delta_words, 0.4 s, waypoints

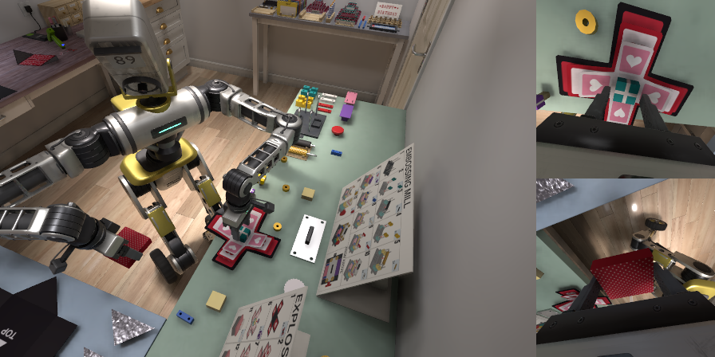R -364 669 374, 13 95 28, -91 0 42, 86. L -64 734 482, 0 100 0, -44 0 -90, 52. Base. Camera 774, 2 72 69, 100 -2 0

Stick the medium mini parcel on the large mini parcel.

R right 0 close 2 L right 12 up 49 away 47 ccw 1 B500500500
